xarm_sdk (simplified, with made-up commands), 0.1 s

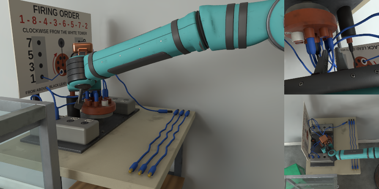R 834 -493 955, 21 -88 -43, 97 23 -1, 19. Camera 571 387 1142, 5 -97 -22, -100 -5 0
arm.set_servo_cartesian([834.4, -493.1, 955.3, -178.1, 64.7, 105.2])
arm.set_gripper_position(143)

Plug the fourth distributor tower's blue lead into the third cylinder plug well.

arm.set_servo_cartesian([824.0, -450.7, 975.1, -170.4, 59.4, 117.6])
